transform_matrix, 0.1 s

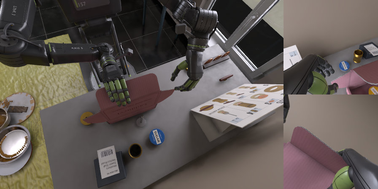R 590 -12 250, 85 -1 -53, 53 -1 85, 96, tips 15 -12 123, 21 106 124, 4 106 126, -12 106 122, -28 105 102. L 607 198 263, -1 -43 -90, -100 -1 1, 26, tips 15 -26 124, 21 -67 126, 4 -67 126, -13 -68 122, -28 -70 109. Base. Camera 769 -40 721, -33 18 -92, 38 93 5
right matrix: 0.014 0.530 0.848 0.590 1.000 -0.006 -0.013 -0.012 -0.002 0.848 -0.531 0.250; gripper: 0.096; thumb: 0.015 -0.012 0.123; index: 0.021 0.106 0.124; middle: 0.004 0.106 0.126; ring: -0.012 0.106 0.122; little: -0.028 0.105 0.102
left matrix: 0.014 -1.000 -0.006 0.607 -0.900 -0.010 -0.435 0.198 0.435 0.011 -0.900 0.263; gripper: 0.026; thumb: 0.015 -0.026 0.124; index: 0.021 -0.067 0.126; middle: 0.004 -0.067 0.126; ring: -0.013 -0.068 0.122; little: -0.028 -0.070 0.109
base: 0.000 0.000 0.000

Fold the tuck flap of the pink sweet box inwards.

right matrix: -0.015 0.707 0.707 0.584 0.998 -0.029 0.050 -0.028 0.056 0.707 -0.705 0.279; gripper: 0.076; thumb: 0.015 0.005 0.124; index: 0.021 0.092 0.125; middle: 0.004 0.094 0.125; ring: -0.013 0.094 0.122; little: -0.028 0.106 0.101
left matrix: 0.014 -1.000 -0.006 0.607 -0.901 -0.010 -0.435 0.198 0.435 0.011 -0.901 0.264; little: -0.028 -0.069 0.109
